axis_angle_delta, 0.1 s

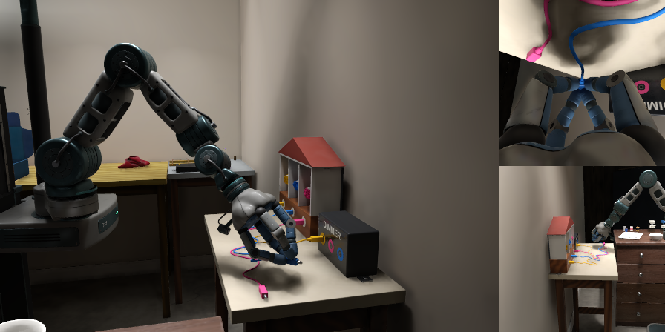R 644 -300 65, 60 -42 -68, 80 31 51, 7, tips 0 -19 155, 18 0 156, 0 7 157, -10 0 157. Base. Camera 515 -1008 371, 7 98 -17, 100 -7 0

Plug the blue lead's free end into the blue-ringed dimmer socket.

position: 1.5 0.5 0.8; rotation: -0.07 -0.10 0.99 9.6; gripper: 0.0; thumb: 0.0 0.9 -0.4; index: -1.5 0.0 -0.8; middle: 0.0 -1.9 -1.2; ring: 2.0 0.0 -1.2
base: 0.0 0.0 0.0
